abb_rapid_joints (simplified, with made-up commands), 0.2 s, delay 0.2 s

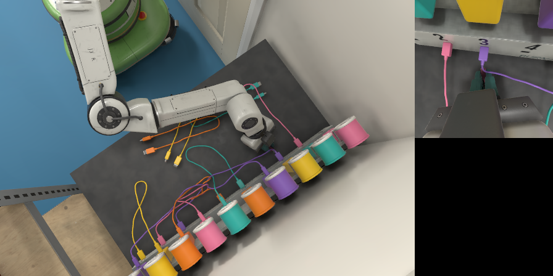R joints 35 63 -107 99 32 -63 63, 917 155 19, 49 15 -86, 30 -95 0, 11. Torso joints 440. Base. Camera 877 -49 1124, -8 6 -100, 58 81 0
MoveAbsJ [34.9,62.8,-107.0,98.8,32.4,-62.7,62.6], v10, fine, tool0;
g_MoveTo 10.7;
Set_torso [440.3];
Set_base [0.0,0.0,0.0];

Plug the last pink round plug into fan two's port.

MoveAbsJ [36.4,62.7,-107.4,101.5,31.7,-64.2,63.1], v60, fine, tool0;
g_MoveTo 0.0;
